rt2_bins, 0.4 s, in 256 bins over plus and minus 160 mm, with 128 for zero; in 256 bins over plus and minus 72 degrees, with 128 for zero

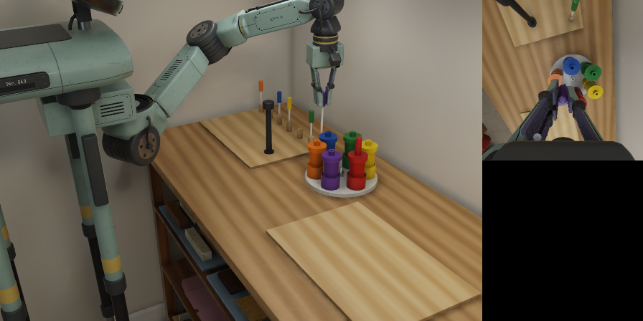R 719 -131 233, 0 1 -100, 97 -24 0, 14. Base. Camera -53 -1269 747, 37 81 -45, 90 -43 -3

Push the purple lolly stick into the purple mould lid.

0 111 71 135 128 129 126 234 128 128 128
